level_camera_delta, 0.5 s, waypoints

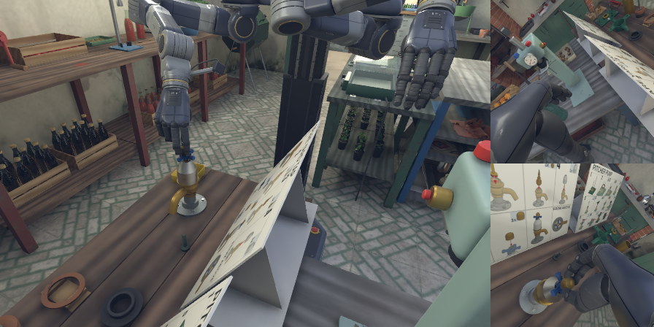R -138 354 587, 0 100 1, 5 1 -100, 12, tips 14 33 124, 24 61 125, 6 59 124, -10 42 56, -22 42 51. L 307 171 520, 0 100 0, 41 0 91, 96, tips 15 12 123, 21 -106 124, 4 -106 125, -13 -107 122, -28 -104 102. Base. Camera 546, 2 56 83, 100 -4 0

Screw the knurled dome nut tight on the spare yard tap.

R502501499500598501488t506524491i497487495m500492497r499501500l500500500 L500500500 B500500500
